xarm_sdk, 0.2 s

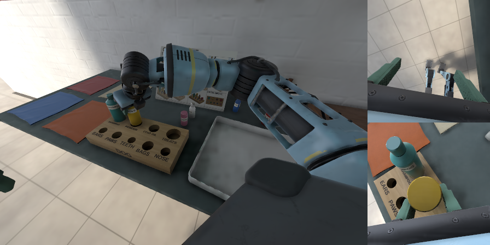R 666 -115 120, 55 11 -83, 20 -98 1, 47. L 472 214 180, 0 0 -100, 0 -100 0, 110. Base. Head -35 41. Camera 216 -49 403, 61 -44 -66, -58 -81 0
right.set_servo_cartesian([666.4, -115.3, 119.6, 179.6, -34.3, 12.0])
right.set_gripper_position(360)
left.set_servo_cartesian([472.0, 214.3, 180.2, -180.0, 0.0, 0.0])
left.set_gripper_position(850)
base.move(0.0, 0.0, 0.0)
head.move(-35.5, 41.3)

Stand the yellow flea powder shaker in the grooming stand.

right.set_servo_cartesian([667.0, -114.5, 117.6, 179.6, -34.3, 11.5])
right.set_gripper_position(330)
left.set_servo_cartesian([471.9, 214.4, 180.2, -180.0, 0.0, 0.0])
base.move(0.1, 0.1, 0.0)
head.move(-35.4, 41.3)
